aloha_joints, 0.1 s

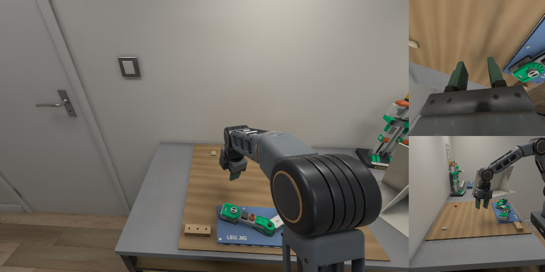R joints -13 20 98 -2 52 -103, 538 105 110, 18 1 -98, -87 -47 -16, 42. Torso joints 356. Base. Camera 28 173 622, 82 6 -57, 7 -100 0
[-0.229, 0.356, 1.703, -0.040, 0.910, -1.805, 0.45, 0.356, 0.000, 0.000, 0.000]

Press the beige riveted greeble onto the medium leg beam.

[-0.241, 0.495, 1.505, -0.054, 0.899, -2.075, 0.45, 0.356, 0.000, 0.000, 0.000]
